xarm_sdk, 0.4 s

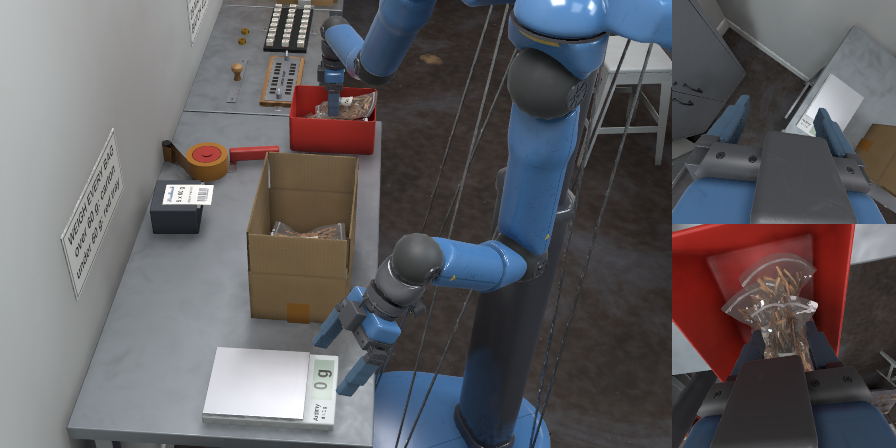R 40 -722 892, 0 0 -100, -41 -91 0, 60. L 441 304 1102, 57 1 -82, 1 -100 0, 94. Base. Camera 773 1099 2112, -29 -71 -64, -93 36 2
right.set_servo_cartesian([40.1, -722.5, 891.6, 179.9, -0.1, -23.9])
right.set_gripper_position(546)
left.set_servo_cartesian([441.3, 304.2, 1102.1, -179.9, -34.9, 0.3])
left.set_gripper_position(846)
base.move(0.0, 0.0, 0.0)

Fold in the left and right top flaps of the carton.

right.set_servo_cartesian([40.1, -722.7, 925.3, 179.9, -0.1, -23.9])
right.set_gripper_position(850)
left.set_servo_cartesian([441.3, 304.3, 1102.1, -179.9, -34.9, 0.3])
left.set_gripper_position(850)
base.move(0.1, -0.1, 0.0)
